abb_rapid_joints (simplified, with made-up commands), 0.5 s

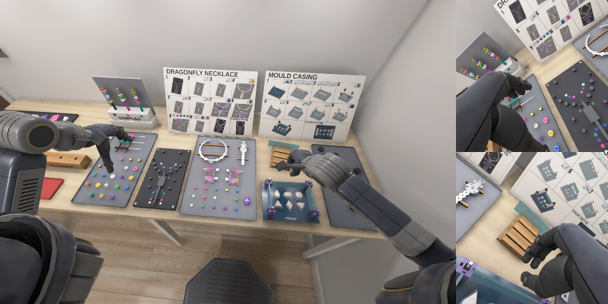R joints 67 52 -99 114 22 -71 50, 469 -197 102, 5 0 -100, 100 0 5, 10, tips 15 34 124, 24 60 125, 6 60 125, -10 41 64, -22 40 58. L joints 89 53 -62 119 58 -92 9, 403 368 230, 0 0 -100, -100 0 0, 96, tips 15 12 123, 21 -106 124, 4 -106 125, -13 -107 122, -28 -104 102. Torso joints 661. Base. Camera 106 7 664, 60 5 -79, 9 -100 0
T_ROB_R: MoveAbsJ [67.4,52.2,-98.9,114.0,22.2,-70.9,50.2], v10, fine, tool0;
T_ROB_R: g_MoveTo 10.2;
T_ROB_R: Set_thumb [14.7,34.4,124.0];
T_ROB_R: Set_index [24.0,59.8,125.2];
T_ROB_R: Set_middle [6.4,59.5,125.1];
T_ROB_R: Set_ring [-9.7,40.6,64.1];
T_ROB_R: Set_little [-21.8,39.8,57.6];
T_ROB_L: MoveAbsJ [89.0,53.4,-61.6,118.8,57.7,-92.0,8.8], v10, fine, tool0;
T_ROB_L: g_MoveTo 96.0;
T_ROB_L: Set_thumb [15.1,12.0,123.1];
T_ROB_L: Set_index [21.1,-105.7,124.2];
T_ROB_L: Set_middle [4.0,-106.2,125.3];
T_ROB_L: Set_ring [-12.5,-106.9,121.5];
T_ROB_L: Set_little [-28.1,-104.4,102.2];
Set_torso [660.6];
Set_base [0.0,0.0,0.0];

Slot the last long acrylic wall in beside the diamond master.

T_ROB_R: MoveAbsJ [45.2,56.8,-85.1,86.4,25.4,-64.7,51.8], v300, fine, tool0;
T_ROB_R: g_MoveTo 10.1;
T_ROB_R: Set_thumb [14.8,35.1,124.0];
T_ROB_R: Set_index [24.1,59.5,125.2];
T_ROB_R: Set_middle [6.4,58.7,125.0];
T_ROB_R: Set_ring [-9.7,40.5,65.9];
T_ROB_R: Set_little [-21.7,39.7,58.8];
T_ROB_L: MoveAbsJ [89.1,53.2,-61.8,118.8,57.6,-91.9,8.6], v10, fine, tool0;
Set_torso [661.6];
